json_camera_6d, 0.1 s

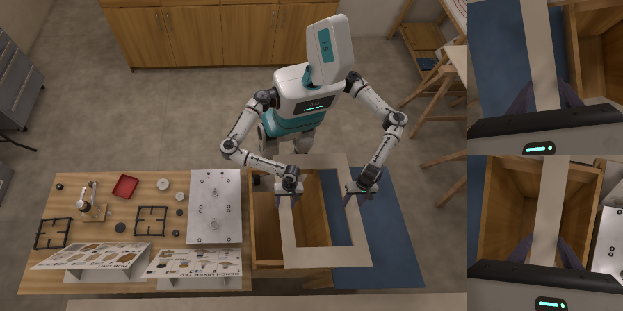R 257 250 1328, 3 67 74, -100 3 1, 64. L 593 241 1327, 3 65 76, -100 3 1, 64. Base. Camera 2258, -2 -47 -88
{"right": {"position": [0.257, 0.250, 1.328], "rotation": [0.018, 0.743, -0.669, -0.999, 0.034, 0.010], "gripper": 0.064}, "left": {"position": [0.593, 0.241, 1.327], "rotation": [0.020, 0.756, -0.654, -0.999, 0.032, 0.007], "gripper": 0.064}, "base": [0.000, 0.000, 0.000]}

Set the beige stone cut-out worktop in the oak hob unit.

{"right": {"position": [0.204, 0.247, 1.322], "rotation": [0.012, 0.741, -0.671, -1.000, 0.024, 0.008], "gripper": 0.054}, "left": {"position": [0.541, 0.240, 1.319], "rotation": [0.014, 0.744, -0.669, -1.000, 0.024, 0.006], "gripper": 0.054}, "base": [0.000, 0.000, 0.000]}
